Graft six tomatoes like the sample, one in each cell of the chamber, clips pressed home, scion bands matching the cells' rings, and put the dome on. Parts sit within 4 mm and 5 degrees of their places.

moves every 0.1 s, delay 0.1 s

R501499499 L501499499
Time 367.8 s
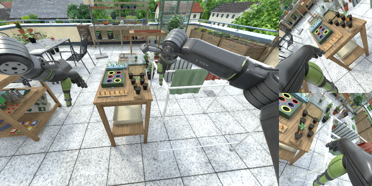C540 R529577367501600500509500600096t515488623i521606624m504606625r487607622l472604602e588547299 L435576330500600499491499400097t515512623i521394624m504394625r487393622l472396602e376528252 E505540

B504502500
B515507500
B528514500
B538519500
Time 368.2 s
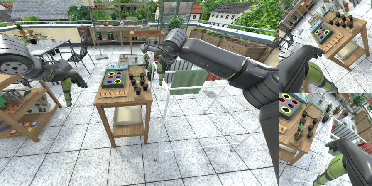C540 R529576368500600501509499600096t515488623i521606624m504606625r487607622l472604602e587547300 L434575331500600500491500400097t515512623i521394624m504394625r487393622l472396602e376528254 E505540

B541521500
B538519500
B528515500
B515508500
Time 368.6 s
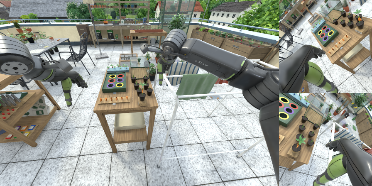C540 R529578367501600499509501600096t515488623i521606624m504606625r487607622l472604602e589547295 L435577330501600498491498400097t515512623i521394624m504394625r487393622l472396602e378527249 E505540

B503503499
B500505498
B501511496
B504518494
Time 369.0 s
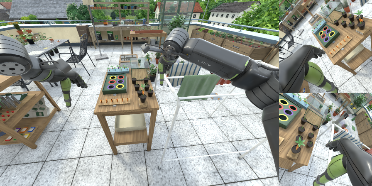C540 R529576366500600501509499600096t515488623i521606624m504606625r487607622l472604602e588547299 L435575329500600500491500400097t515512623i521394624m504394625r487393622l472396602e375528253 E505540

L494504507 B506525492
B509531490
B510536488
B510540487
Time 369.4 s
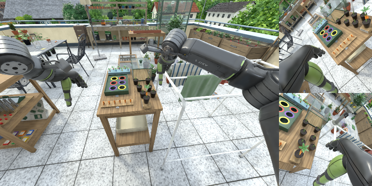C540 R529577367501600500509500600096t515488623i521606624m504606625r487607622l472604602e589547298 L434576330500600499491499400097t515512623i521394624m504394625r487393622l472396602e378528251 E505540

B511544486
B512548484
B513552483
B514556482
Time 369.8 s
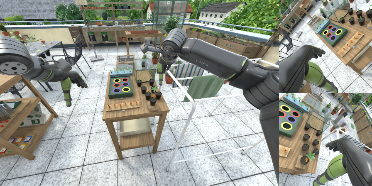C540 R529577367501600500509500600096t515488623i521606624m504606625r487607622l472604602e589547299 L434576330500600499491499400097t515512623i521394624m504394625r487393622l472396602e378528251 E505540

B515558481
B516560480
B516561480
B516562480
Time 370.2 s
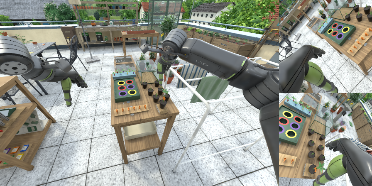C540 R529577367501600500509500600096t515488623i521606624m504606625r487607622l472604602e590547298 L434576330500600499491499400097t515512623i521394624m504394625r487393622l472396602e379528251 E505540

B516563479
B517563479
B517562480
B516560480
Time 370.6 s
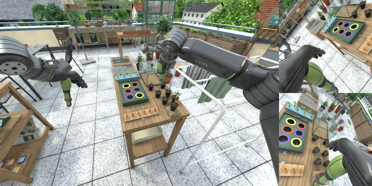C540 R529577367501600500509500600096t515488623i521606624m504606625r487607622l472604602e590547298 L434576330500600499491499400097t515512623i521394624m504394625r487393622l472396602e380528251 E505540

B515558480
B514556481
B513553483
B513549484
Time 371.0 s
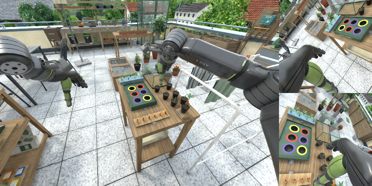C540 R529577367501600500509500600096t515488623i521606624m504606625r487607622l472604602e590547298 L435576330500600499491499400097t515512623i521394624m504394625r487393622l472396602e379527251 E505540

B512546485
B510542486
B509537488
B508531490
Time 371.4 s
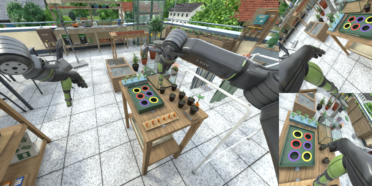C540 R529577367501600500509500600096t515488623i521606624m504606625r487607622l472604602e590547298 L435576330500600499491499400097t515512623i521394624m504394625r487393622l472396602e379527251 E505540

B507526492
B505520493
B503514495
B502508497
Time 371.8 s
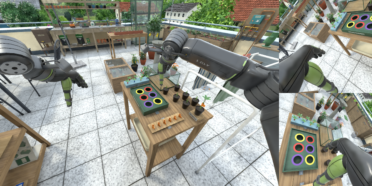C540 R530577367501600500509500600096t515488623i521606624m504606625r487607622l472604602e589547298 L435576329500600499491499400097t515512623i521394624m504394625r487393622l472396602e378527252 E505540

B501504499
B502505497
B505510491
B508517485
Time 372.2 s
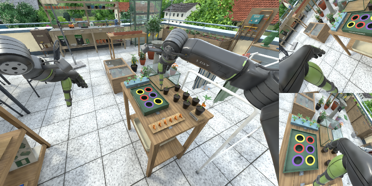C540 R529577367500600500509500600096t515488623i521606624m504606625r487607622l472604602e587547299 L435575330500600499491499400097t515512623i521394624m504394625r487393622l472396602e376527252 E505540

B512523480
B515529475
B518535470
B520540465
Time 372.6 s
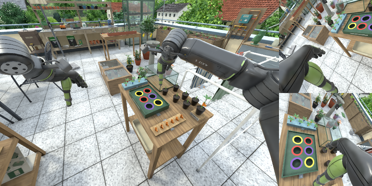C540 R529577368501600500509500600096t515488623i521606624m504606625r487607622l472604602e588547299 L434576330500600499491499400097t515512623i521394624m504394625r487393622l472396602e378528251 E505540

B523545460
B525548457
B527552454
B529555452
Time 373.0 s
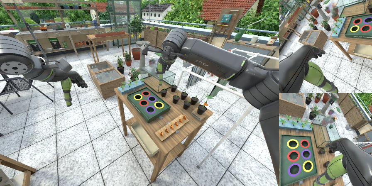C540 R529577368501600500509500600096t515488623i521606624m504606625r487607622l472604602e589547299 L434576330500600499491499400097t515512623i521394624m504394625r487393622l472396602e378528250 E505540

B531558449
B532559448
B532560446
B532561446
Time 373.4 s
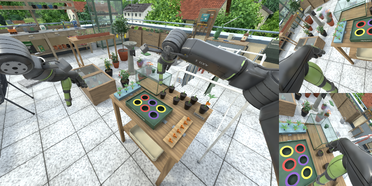C540 R529577367501600500509500600096t515488623i521606624m504606625r487607622l472604602e589547299 L434576330500600499491499400097t515512623i521394624m504394625r487393622l472396602e379528249 E505540

B532561446
B532560447
B531558448
R502499499 B530556450
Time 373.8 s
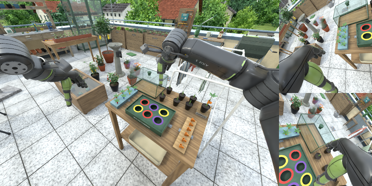C540 R529577367501600500509500600096t515488623i521606624m504606625r487607622l472604602e590547299 L435576330500600499491499400097t515512623i521394624m504394625r487393622l472396602e380528249 E505540

B528553453
B526550456
B524546459
B522541463
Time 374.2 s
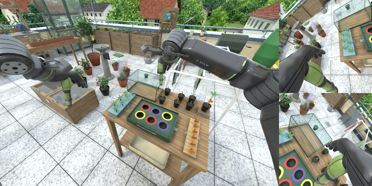C540 R529577367501600500509500600096t515488623i521606624m504606625r487607622l472604602e590547298 L435576330500600499491499400097t515512623i521394624m504394625r487393622l472396602e379527249 E505540

B519536468
B516531473
B512526478
B509520483
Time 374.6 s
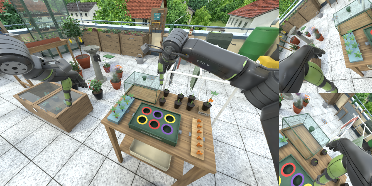C540 R530577367501600500509500600096t515488623i521606624m504606625r487607622l472604602e589547298 L435576329500600499491499400097t515512623i521394624m504394625r487393622l472396602e378527250 E505540

B506513489
B503506494
hold
hold
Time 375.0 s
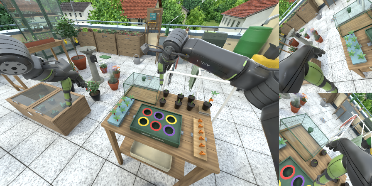C540 R530577367501600500509500600096t515488623i521606624m504606625r487607622l472604602e589547298 L435576329500600499491499400097t515512623i521394624m504394625r487393622l472396602e378527252 E505540

hold
hold
hold
hold
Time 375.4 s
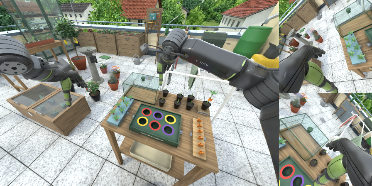C540 R529577367501600500509500600096t515488623i521606624m504606625r487607622l472604602e587547299 L434576330500600499491499400097t515512623i521394624m504394625r487393622l472396602e376528253 E505540

hold
hold
hold
hold
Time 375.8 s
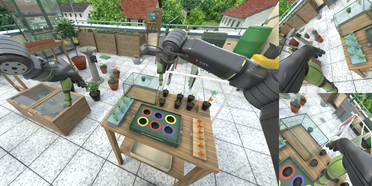C540 R529577367501600500509500600096t515488623i521606624m504606625r487607622l472604602e588547299 L435576330500600499491499400097t515512623i521394624m504394625r487393622l472396602e376528252 E505540

B502504497
B505513489
B511526478
B516537468
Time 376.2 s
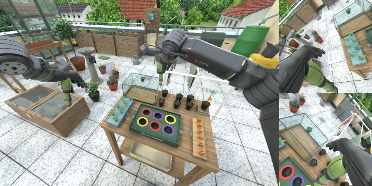C540 R528577367500600500509500600096t515488623i521606624m504606625r487607622l472604602e586547300 L434575330500600499491499400097t515512623i521394624m504394625r487393622l472396602e376528252 E505540

B520546461
B522550458
B523550458
B521545461
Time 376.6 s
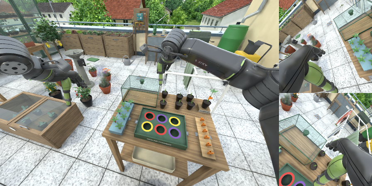C540 R529577367501600500509500600096t515488623i521606624m504606625r487607622l472604602e589547299 L434576330501600499491499400097t515512623i521394624m504394625r487393622l472396602e379528249 E505540

B517538467
B512527476
B506515486
hold
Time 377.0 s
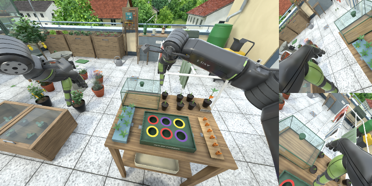C540 R530577366501600500509500600096t515488623i521606624m504606625r487607622l472604602e590547297 L436576329500600499491499400097t515512623i521394624m504394625r487393622l472396602e379527250 E505540

hold
hold
hold
hold
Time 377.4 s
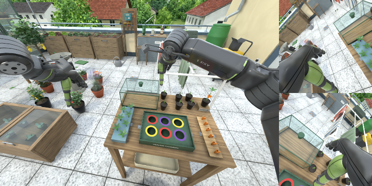C540 R529577367500600500509500600096t515488623i521606624m504606625r487607622l472604602e587547299 L435575330500600499491499400097t515512623i521394624m504394625r487393622l472396602e376527253 E505540

hold
hold
hold
hold
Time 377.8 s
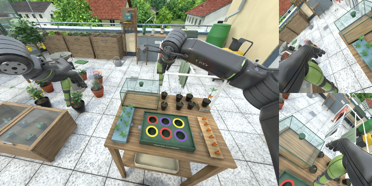C540 R529577367501600500509500600096t515488623i521606624m504606625r487607622l472604602e588547298 L435576330501600499491499400097t515512623i521394624m504394625r487393622l472396602e377528252 E505540

hold
E497507
E489525
E482544
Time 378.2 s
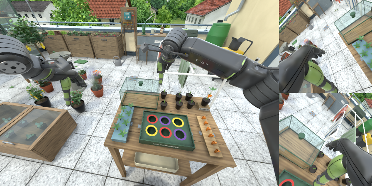C541 R528577367501600500508500600096t515488623i521606624m504606625r487607622l472604602e587546299 L434575329500600499492499400097t515512623i521394624m504394625r487393622l472396602e376527252 E505541

E480549
E485535
hold
hold
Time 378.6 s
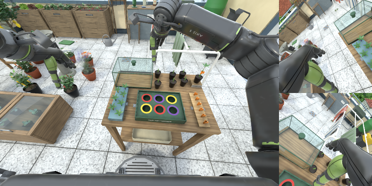C551 R518573370501600500501500600096t515488623i521606624m504606625r487607622l472604602e582543306 L427572325500600499499499400097t515512623i521394624m504394625r487393622l472396602e375524244 E500551

hold
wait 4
Rr500498500
Ri501500500m501500500r500475500l501490505
Ri502500500m502500500r501445484l504460505
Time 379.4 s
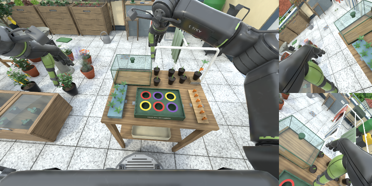C552 R517573370501600500500500600096t515488623i521606624m504606625r487605622l472604602e581542307 L426571325500600499500499400097t515512623i521394624m504394625r487393622l472396602e375523243 E500552

Rr502440459l507437484
Ri502500500r503460446l506447458
Rr501486460l503474456
Rr501498482l501496471
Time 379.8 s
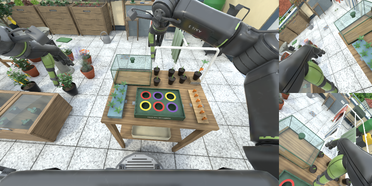C552 R517573370501600500500500600096t515488623i523605624m506606625r490541576l478538579e581542307 L426571325500600499500499400097t515512623i521394624m504394625r487393622l472396602e375523243 E500552

hold
Rr500500498l500500496
Rr500500499l500500498 Li499500500m500508500r500503501
Li497500500m500530494r500525500l501510505
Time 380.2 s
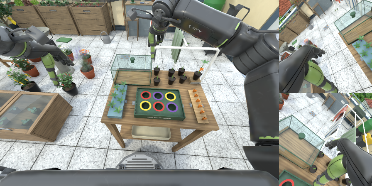C552 R517573370501600500500500600096t515488623i524605624m506606625r490540566l479539561e581542307 L426571325500600499500499400097t515512623i521394624m504394625r487393622l472396602e375523243 E500552

Li495500500m501553474r501555484l504540505
Li495500500m502552453r502560458l507563484
Lm502532456r503540445l506553458
Lm501511473r501514460l503526456
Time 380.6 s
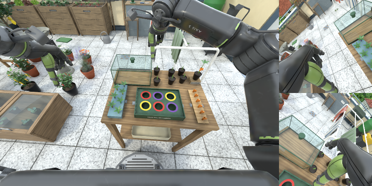C552 R517573370501600500500500600096t515488623i524605624m506606625r490540566l478539560e581542307 L426571325500600499500499400074t515512623i516395624m505452591r489454595l477448600e375523243 E500552

L501499499r501502483l501504471
Lr500500496
Ll500500496
Lr500500499l500500498
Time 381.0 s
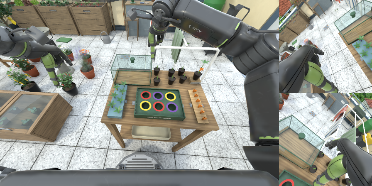C552 R517573370501600500500500600096t515488623i524605624m506606625r490540566l478539560e581542307 L426571325500600499500499400072t515512623i515395624m506457575r490460567l479461561e375523243 E500552

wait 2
L497498499500499499500
L490498500499497497500
L482499502499496495500
L475501503498495493500e491519491
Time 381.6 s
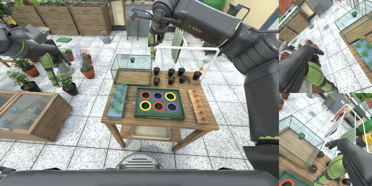C552 R517573370501600500500500600096t515488623i524605624m506606625r490540566l478539560e581542307 L424571325502600498502498400072t515512623i515395624m506457575r490460566l478461560e374525242 E500552

L470505502497494491500e491523490
L468509501497494489500e490532490
L468514501496495486500e490540493
L470521502495496484500e491546495
